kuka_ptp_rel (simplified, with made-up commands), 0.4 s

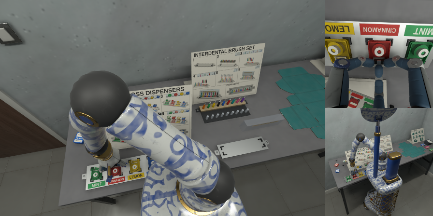R joints -58 41 3 123 -8 16 5, 243 324 24, 1 0 -100, 45 89 0, 12, tips 0 -20 133, 17 10 133, -1 1 130. Torso joints 567. Base. Head -10 57. Camera 9 139 798, 54 -10 -83, -17 -98 0

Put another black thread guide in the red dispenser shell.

GRIP(14.3)
SET_thumb({thumb_x 0.0, thumb_y -4.8, thumb_z 1.9})
SET_index({index_x 4.9, index_y 6.0, index_z 3.1})
SET_middle({middle_x -1.9, middle_y 1.3, middle_z 0.4})
